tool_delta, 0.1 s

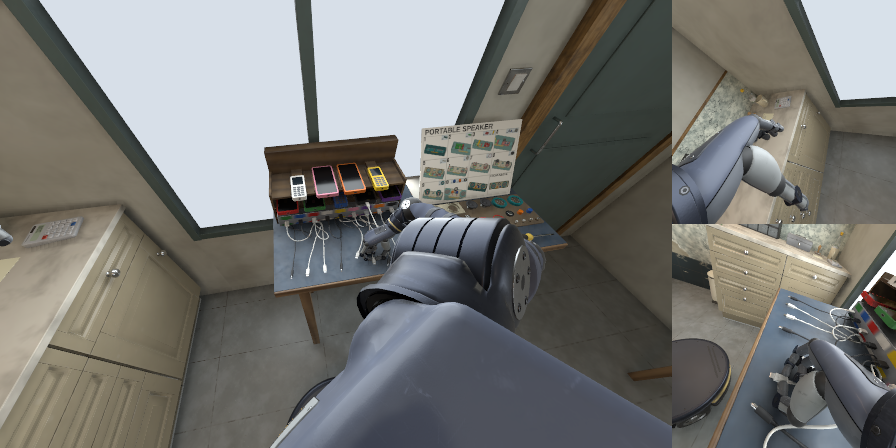R 128 696 422, -3 94 -34, -100 -4 -1, 1, tips 19 35 105, 20 57 108, 6 44 70, -10 40 62, -21 39 56. L -479 237 214, 0 100 0, 79 0 -61, 96, tips 15 12 123, 21 -106 124, 4 -106 125, -13 -107 122, -28 -104 102. Base. Head -53 50. Camera 691, 0 76 65, 100 0 0

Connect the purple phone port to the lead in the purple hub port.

R501500499500500500499t500510496i501489495m500500498r500500497l500500498 L500499500 B500500500
